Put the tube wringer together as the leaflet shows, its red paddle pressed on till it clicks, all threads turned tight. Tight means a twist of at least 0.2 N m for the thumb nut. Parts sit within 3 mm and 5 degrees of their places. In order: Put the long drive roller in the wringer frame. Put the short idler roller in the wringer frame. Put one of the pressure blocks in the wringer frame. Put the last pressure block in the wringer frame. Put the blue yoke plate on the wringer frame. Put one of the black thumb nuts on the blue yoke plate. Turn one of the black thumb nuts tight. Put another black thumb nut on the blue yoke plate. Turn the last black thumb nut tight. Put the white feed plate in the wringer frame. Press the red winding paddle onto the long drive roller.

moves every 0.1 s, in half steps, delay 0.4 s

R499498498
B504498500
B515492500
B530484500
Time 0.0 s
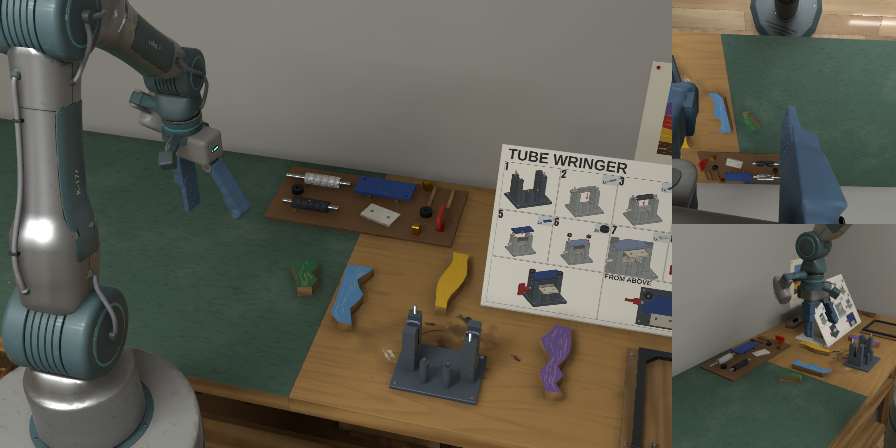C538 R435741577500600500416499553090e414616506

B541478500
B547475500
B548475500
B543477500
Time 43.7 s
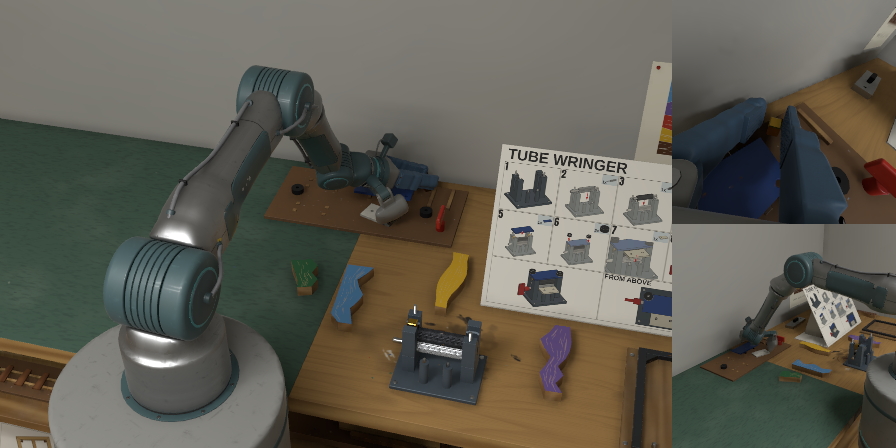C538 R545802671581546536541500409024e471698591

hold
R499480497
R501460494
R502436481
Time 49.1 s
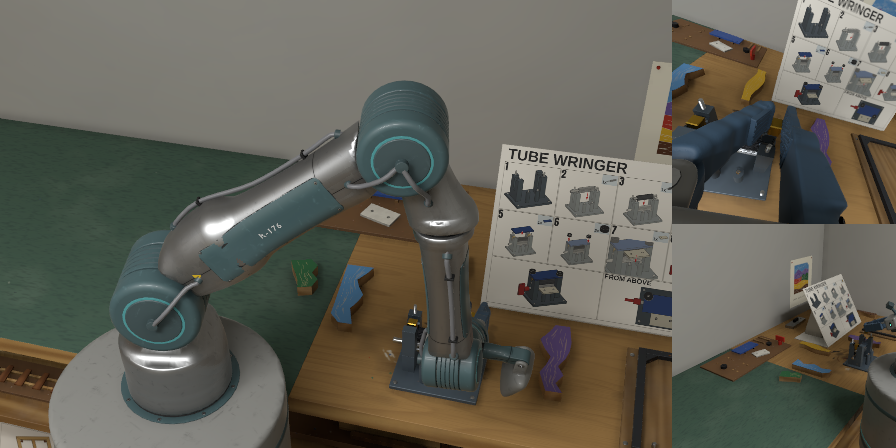C538 R551774542529545585595500468013e515651489

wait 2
R497504499502500506500
R497508497504502511500
R498512494506502517500
R498514494507502521500
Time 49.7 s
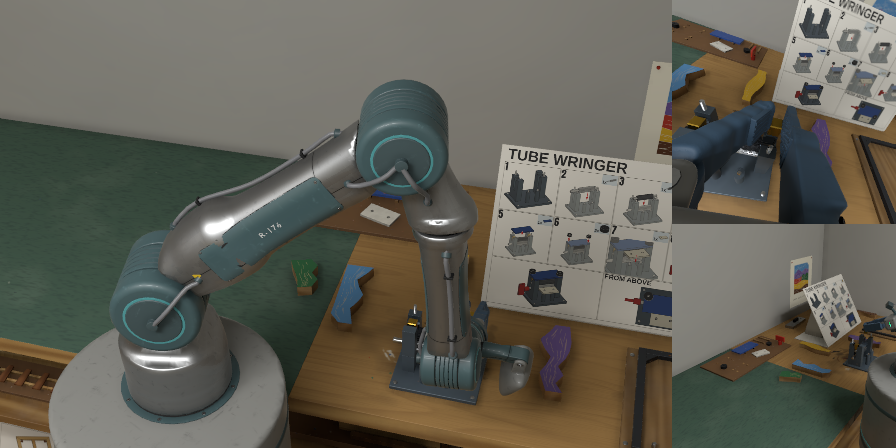C538 R551773542529545585595500468013e515651489

R498514494507502519500
R499514496504502516500
R497512497502500510500
R497512499502500504500
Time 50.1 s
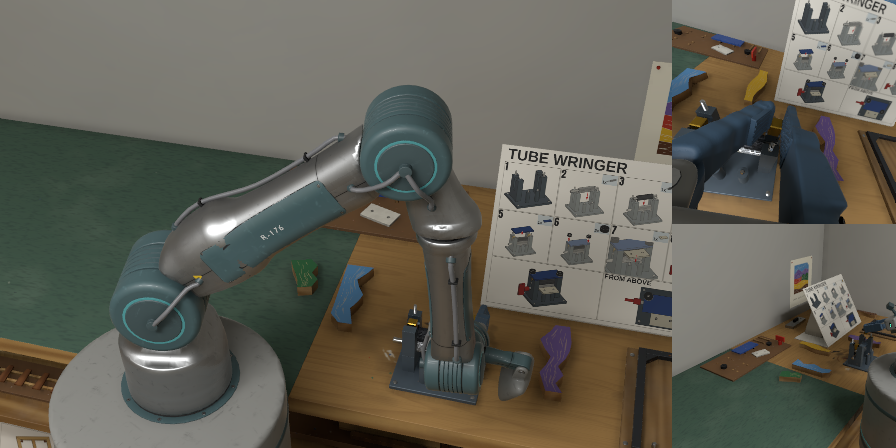C538 R551775542526545585594508467013e516653488

R499506498
R501500497499500494500
R497498499495500483500
R494498500491500473500
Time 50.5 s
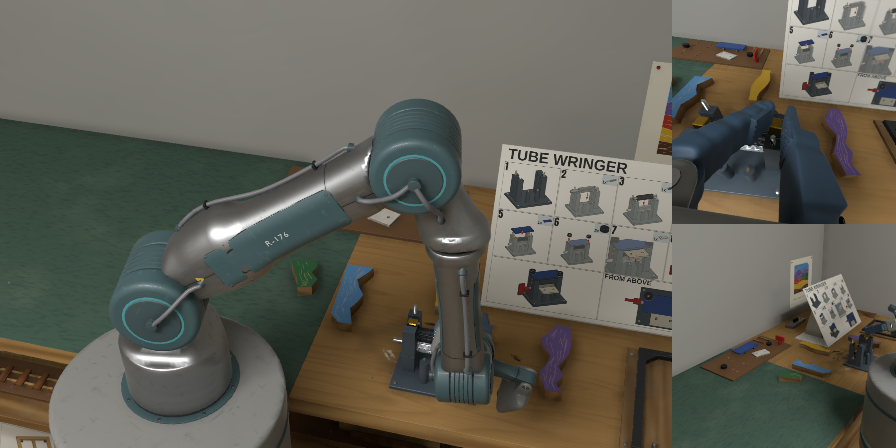C538 R551779541522545587592520466013e519657487

R492498501491500473500
R494498500495500481500
R496500499497500491500
R496502499499500496500
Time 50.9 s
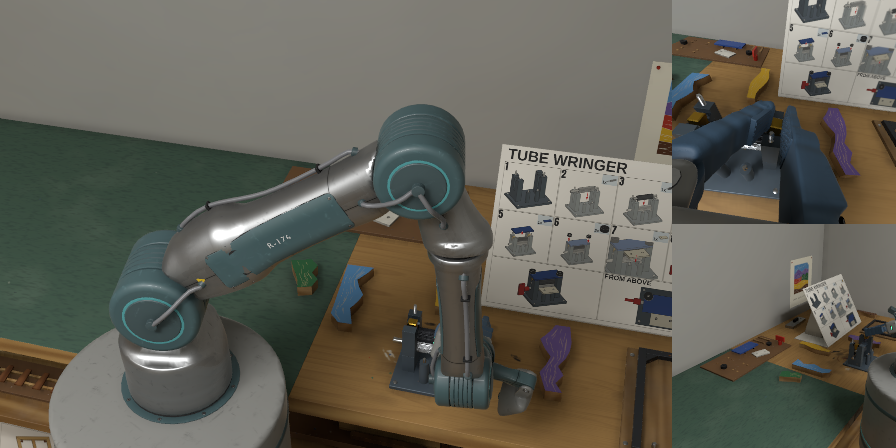C538 R552780541524544586593515466013e520658487

hold
hold
hold
R497496499500500500510
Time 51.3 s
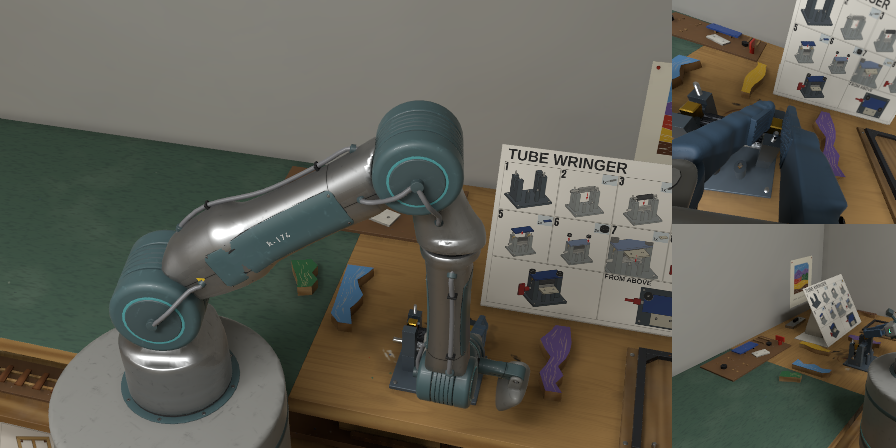C538 R551780541530544584594500466013e519657488

R497496499500500500507
hold
hold
hold
R496498501
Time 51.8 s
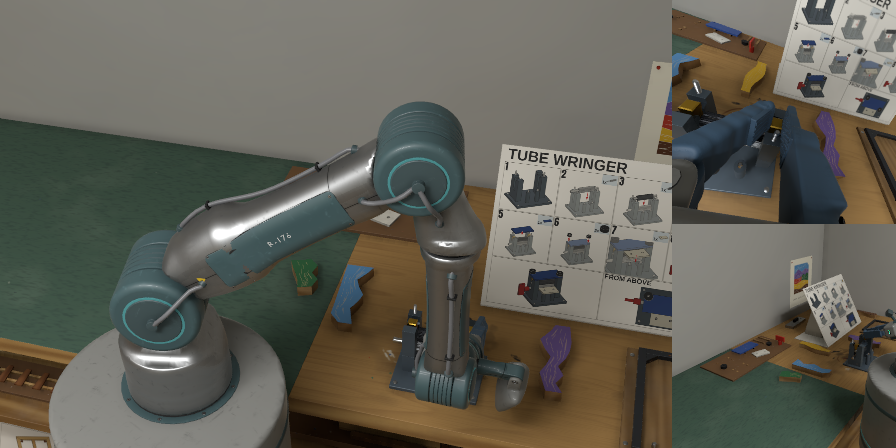C538 R551781541531544584594499466013e520658488

R498498501
hold
R499490498
R499476498
